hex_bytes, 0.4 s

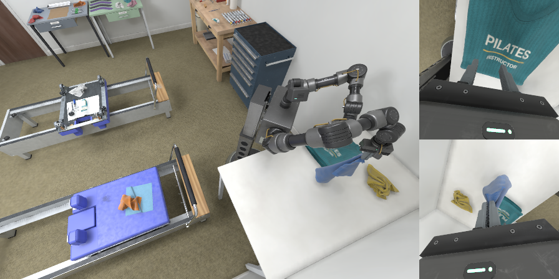R 798 834 420, 15 99 -7, -92 17 36, 4. L 900 1104 745, 0 100 0, 48 0 -87, 47. Base. Camera 2081, -2 84 54, 100 2 0

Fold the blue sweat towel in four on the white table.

8068097FD800800800FAA7FD802803800800800929738817518
